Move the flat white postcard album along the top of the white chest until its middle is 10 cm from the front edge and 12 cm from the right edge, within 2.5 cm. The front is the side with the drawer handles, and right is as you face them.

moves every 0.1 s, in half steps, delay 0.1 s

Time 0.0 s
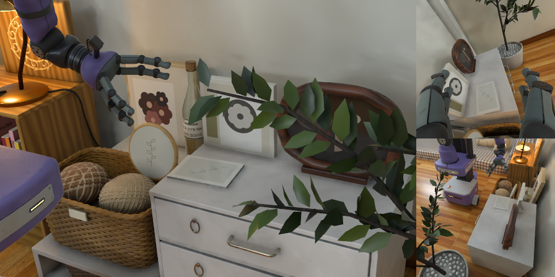C527 R461606520586538467453536420126t518426647i518574647m482574647r482426647e405510500

hold
R500504502501500504500t500506500i500494500m500494500r500506500
R501512506499498508500t500512500i500489500m500489500r500511500
R506526513501496516500t500511500i500489500m500489500r500511500
R509542519500496524500t500509499i500490499m500490499r500510499
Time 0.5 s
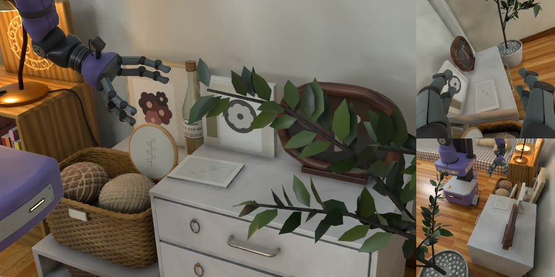C527 R462609521585542468452534419114t518435647i518565647m482565647r482435647e406510500

R510554525499494531500t500506500i500489500m500489500r500511500
R513564528500490535500t500505500i500489500m500489500r500511500
R515570530498490535500t500505500i500488500m500488500r500512500
R516578534498490535500t500507500i500489500m500489500r500511500
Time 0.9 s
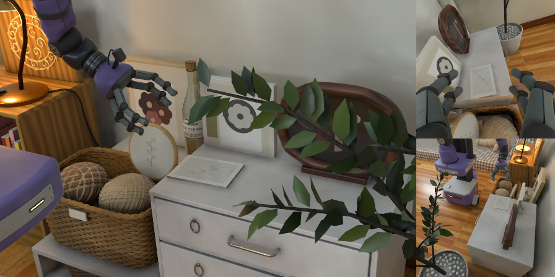C527 R464622527574561471450521416093t518443647i518552647m482552647r482448647e414513500

R516580534498488535500t500508500i500489500m500489500r500511500
R516580532498488533500t500508500i500489500m500489500r500511500
R515572526497488529500t500508500i500495500m500495500r500505500
R512560522498490523500t500509500i500495500m500495500r500505500
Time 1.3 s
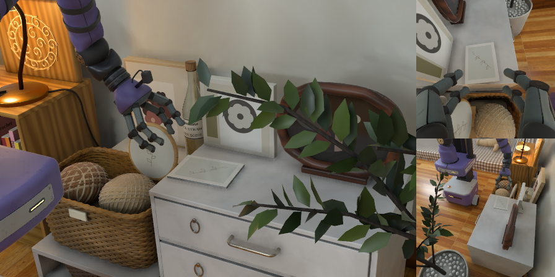C527 R467641534558577475453506412071t518453647i518539647m482539647r482461647e425523502

R509546517499492516500t500509500
R508532511500494512500t500502500i500493499m500493499r500507499
R503518508501496508500t500512498i500479495m500479495r500521495
Rt500502500i500498500m500498500r500502500
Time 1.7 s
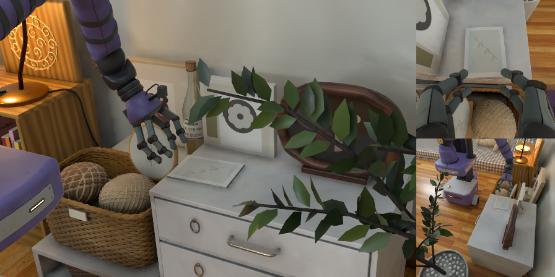C527 R469650537550584477458500409057t518461647i518534646m482534646r482466646e433531502

R500500500t500502500i500506501m500506501r500494501
hold
hold
hold
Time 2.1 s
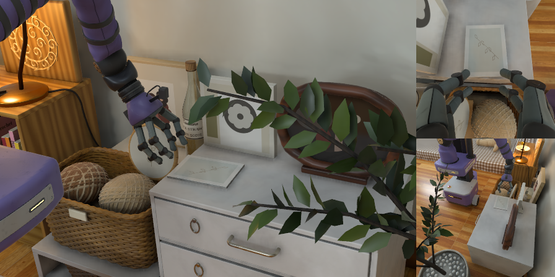C527 R469651538549584477458500409053t518465646i518534646m482534646r482466646e433532502

R500500500
R502508500
R504514497
R509516492
R517516491
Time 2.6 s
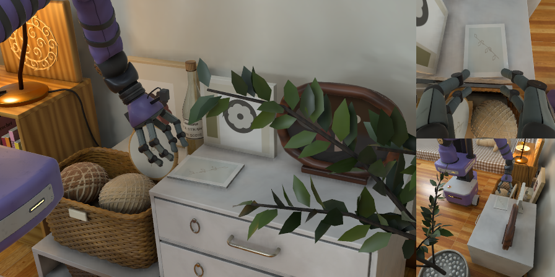C527 R469652537550584477458500409055t518465646i518536647m482536647r482464647e434533502

R523510490
R527502489500502500500
R532500486500504500500
R540500483500508500500
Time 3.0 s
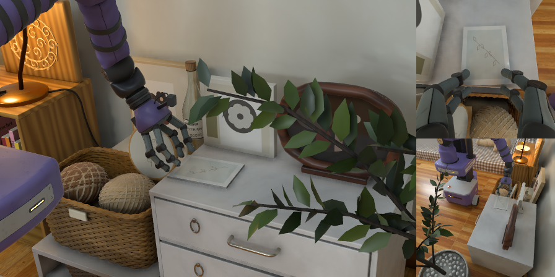C527 R473654536549584477458500409055t518465646i518536647m482536647r482464647e436534501

R553500477500510498500
R564500471500510498500
R569500466498510498500
R574500461498510498500
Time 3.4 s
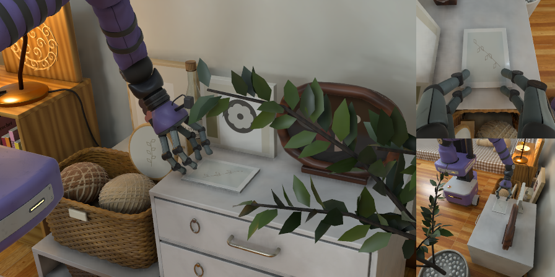C527 R485654530548583474452500412055t518465646i518536647m482536647r482464647e442536498

R576500456500508498500
R575500454500506498500
R573500453500504498500
R573500451500504498500
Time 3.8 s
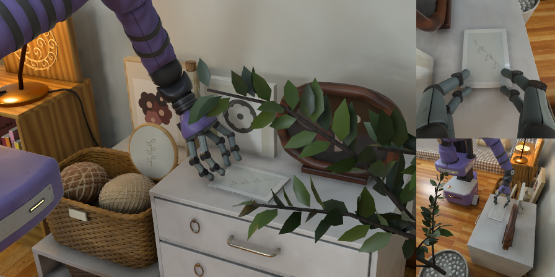C527 R502654521547583469446500416055t518465646i518536647m482536647r482464646e450538492

R572500449
R571500451498500498500
R568500449497498496500
R566500450
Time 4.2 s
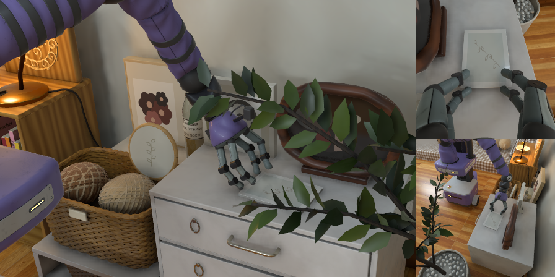C527 R516654511547582468445500417055t518465646i518536647m482536646r482464646e457540485

R563500454500498498500
R556500460500498498500
R545500466500498498500
R536500473500496498500
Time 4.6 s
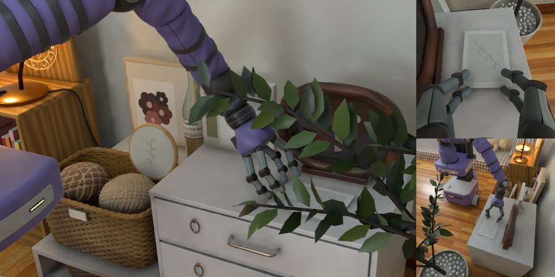C527 R532654499549581468446500416055t518465646i518536647m482536646r482464646e462542479

R527500481
R518500487500498498500
R509500494
R504500497
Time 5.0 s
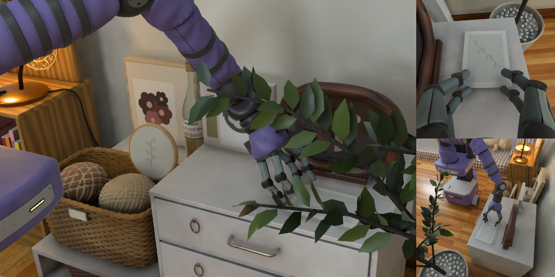C527 R538654495551580469448500415055t518465646i518536647m482536646r482464646e464543476

hold
hold
R490488504t500494500i500506500m500507500r500495500
R477472510t500488500i500511500m500514500r500489500
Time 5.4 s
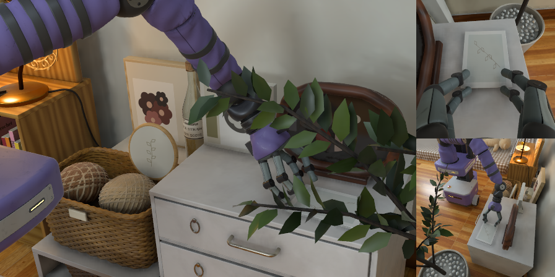C527 R538654494551580469448500415056t518464646i518536647m482536646r482464647e465543476

R464452514t500484500i500516500m500517500r500484500
R455438512t500483500i500518500m500517500r500482500
R453430508t500483500i500518500m500516500r500482500
R454428504t500482500i500518500m500517500r500482500
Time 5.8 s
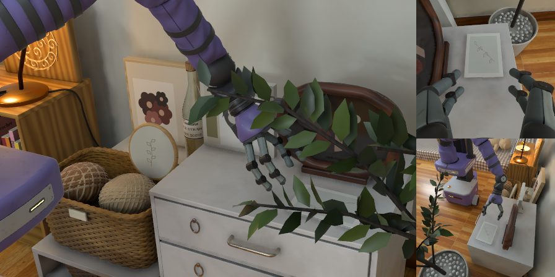C527 R530643497551580469448501415093t518445647i518554647m482555647r482446647e460533476

R456428502t500483500i500517500m500517500r500483500
R459432499t500490500
R469448497t500495500
R479464498t500499500i500501500r500499500
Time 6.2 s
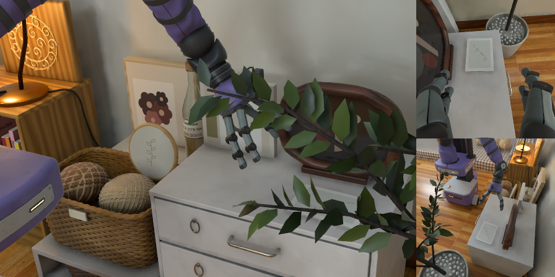C527 R521627497551580469448501415126t518427647i518574647m482574647r482427647e453518473

R490482500
hold
hold
hold
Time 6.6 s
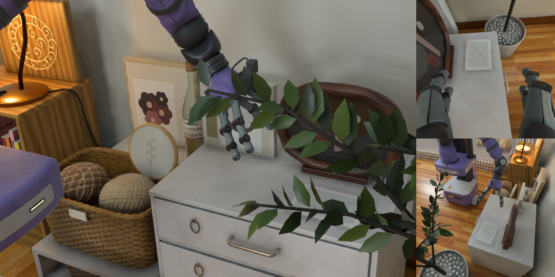C527 R519624497551580469448500415126t518426647i518574647m482575647r482426647e450514472

hold
hold
hold
hold
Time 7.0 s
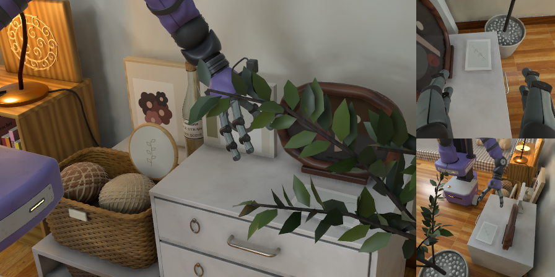C527 R519624497551580469448500415126t518426647i518574647m482575647r482426647e450514472

hold
hold
hold
hold
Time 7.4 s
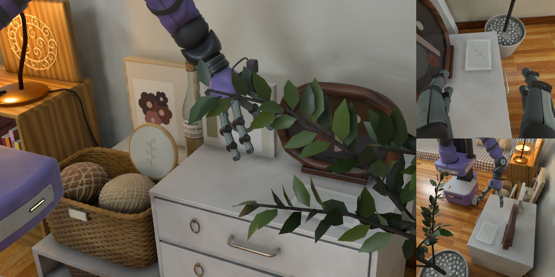C527 R519624497551580469448500415126t518426647i518574647m482575647r482426647e450514472

done
